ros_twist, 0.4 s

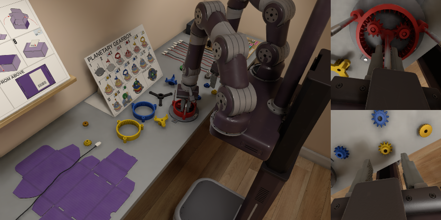R 274 -246 69, -1 0 -100, -37 -93 0, 56. L 319 2 48, 0 0 -100, -88 -48 0, 15. Base. Camera -106 932 948, 37 -64 -67, -83 -55 7

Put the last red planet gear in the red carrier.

right_twist: {linear: {x: 0.000, y: 0.000, z: 0.000}, angular: {x: 0.00, y: 0.00, z: 0.00}}
right_gripper: {position: 0.056}
left_twist: {linear: {x: 0.003, y: 0.002, z: -0.013}, angular: {x: 0.00, y: 0.01, z: 0.08}}
left_gripper: {position: 0.025}
cmd_vel: {linear: {x: 0.000, y: 0.000}, angular: {z: 0.000}}
